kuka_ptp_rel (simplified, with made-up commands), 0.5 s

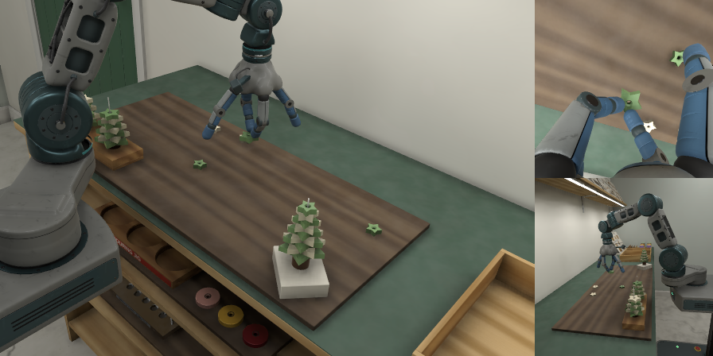R joints -43 65 18 96 0 66 -86, 548 -29 108, 1 0 -100, 42 91 0, 6, tips 0 -12 157, 105 0 152, 0 13 158, -103 0 153. Torso joints 564. Base. Camera -202 -710 639, 64 54 -54, 67 -74 6

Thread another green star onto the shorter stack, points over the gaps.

PTP_REL {A1 -9.90, A2 0.23, A3 -12.72, A4 6.98, A5 -0.67, A6 5.80, A7 13.23}
GRIP(0.0)
SET_index({index_x -6.6, index_y 0.0, index_z 3.2})
SET_ring({ring_x 2.0, ring_y 0.0, ring_z 0.8})
